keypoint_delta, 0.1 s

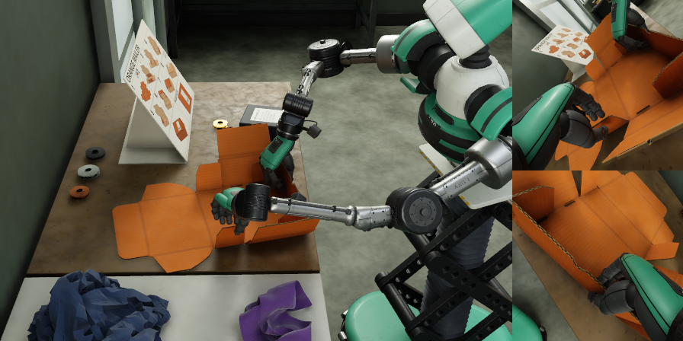R 80 988 1404, 28 96 4, -85 27 -45, 0, tips 17 39 124, 19 52 125, 4 50 123, -12 46 120, -28 50 109. L -41 934 1175, -17 97 19, 26 23 -94, 15, tips 15 -31 125, 21 -60 126, 4 -62 125, -13 -61 122, -28 -64 109. Base. Camera 1011, 0 56 83, 100 -1 0

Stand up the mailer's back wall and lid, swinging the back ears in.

R502513500504497502505498502t501526488i501485494m500496499r500499500l500500500 L497510502498499508503503491t500495500i500507500m500505500r500506499l500505500 B500500500
